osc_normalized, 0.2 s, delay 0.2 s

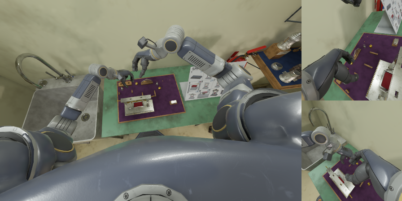R 437 4 395, -32 41 -85, 90 40 -15, 40, tips 15 19 124, 24 74 125, 6 75 125, -10 40 66, -21 39 60. L 490 78 223, -19 -16 -97, -79 61 5, 44, tips 15 -16 125, 24 -74 126, 6 -76 126, -10 -40 66, -22 -39 60. Base. Head -9 67. Camera 91 -9 824, 38 -6 -92, -15 -99 0

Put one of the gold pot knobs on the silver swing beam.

[0.127, 0.021, -0.038, 0.109, -0.019, 0.130, 0.16, 0.000, 0.000, 0.000, 0.000, 0.000, 0.000, 0.000, 0.000, 0.000, 0.000, 0.000, 0.000, 0.000, 0.000, 0.000, 0.176, -0.053, -0.210, 0.086, -0.060, 0.190, 0.25, 0.000, -0.007, -0.004, 0.000, -0.004, -0.001, 0.000, -0.014, 0.005, 0.000, -0.006, 0.012, 0.000, 0.000, 0.013, 0.000, 0.000, 0.000, 0.000, 0.000]
